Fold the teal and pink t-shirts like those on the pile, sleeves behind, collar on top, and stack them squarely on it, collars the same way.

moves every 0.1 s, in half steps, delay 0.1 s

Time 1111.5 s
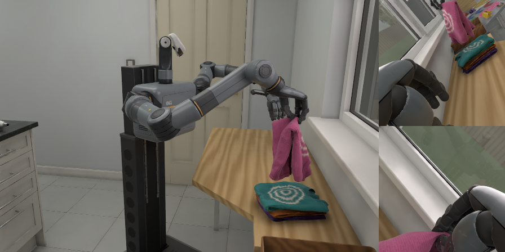C515 R592561521520598504596480519000t514544621i524556625m506558626r487549621e480562508 L611590657505594466485535593035t516479624i526427625m506427625r485427621e528538726

R535504504499500508500
R535504504499500508500
R535506502497500507500
R533506502497500507500
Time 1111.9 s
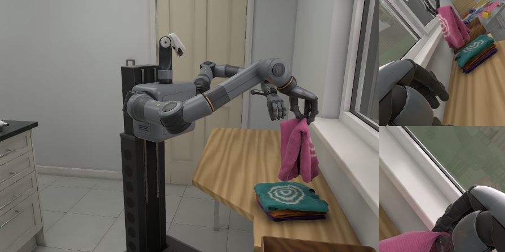C515 R599562522513599503597487520000t514544621i524556625m506558626r487549621e489558513 L611590657505594466485535593035t516479624i526427625m506427625r485427621e528538726

R531506505499500506500
R529504505499500506500
R527506503499500506500
R525506504499500504500
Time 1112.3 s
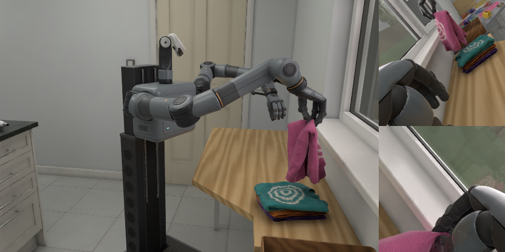C515 R606564522508600502598492520000t514544621i524556625m506558626r487549621e496554520 L611590657505594466485535593035t516479624i526427625m506427625r485427621e528538726

R523504502499500504500
R519504503499502504500
R515504504
R513502502498500502500
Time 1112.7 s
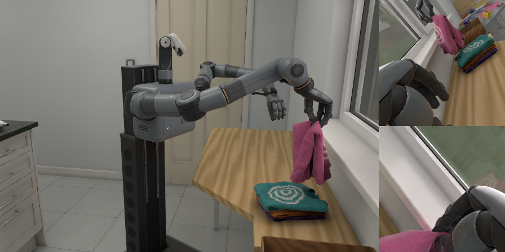C515 R611565523504600502598495519000t514544621i524556625m506558626r487549621e502550526 L611590657505594466485535593035t516479624i526427625m506427625r485427621e528538726

R506500501
R502500502
hold
hold
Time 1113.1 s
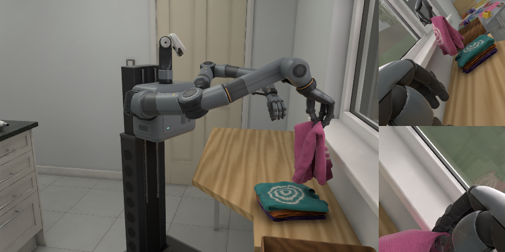C515 R612565523503600501598496520000t514544621i524556625m506558626r487549621e504549529 L611590657505594466485535593035t516479624i526427625m506427625r485427621e528538726

hold
hold
hold
hold
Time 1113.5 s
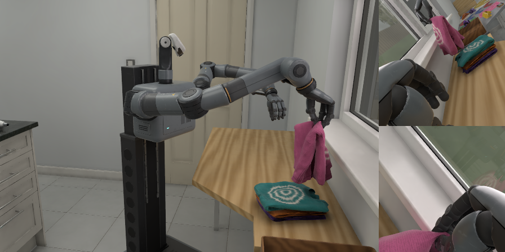C515 R612565523504600501598496520000t514544621i524556625m506558626r487549621e504549529 L611590657505594466486535593035t516479624i526427625m506427625r485427621e528538726

hold
hold
hold
hold
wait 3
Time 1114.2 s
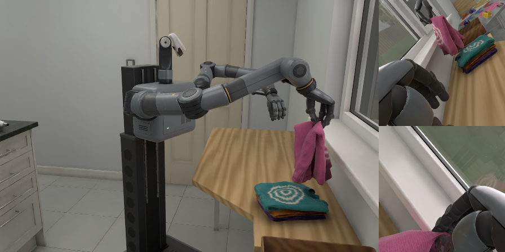C515 R612565523504600501598496520000t514544621i524556625m506558626r487549621e504549529 L611590657505594466486535593035t516479624i526427625m506427625r485427621e528538726

hold
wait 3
R500500500500498498500
R502502500501494496500
R504504499501490494500
